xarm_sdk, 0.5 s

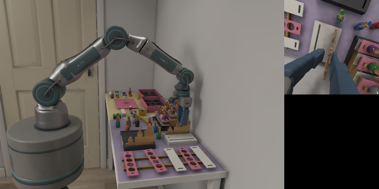R 601 -322 863, 0 0 -100, 37 93 0, 22. Base. Camera -150 -1065 1305, 54 80 -28, 83 -55 3
arm.set_servo_cartesian([601.1, -321.8, 863.2, -179.9, 0.0, 158.2])
arm.set_gripper_position(208)
base.move(0.0, 0.0, 0.0)

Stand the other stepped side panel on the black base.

arm.set_servo_cartesian([598.6, -325.0, 840.9, -179.8, 0.1, 157.8])
arm.set_gripper_position(0)
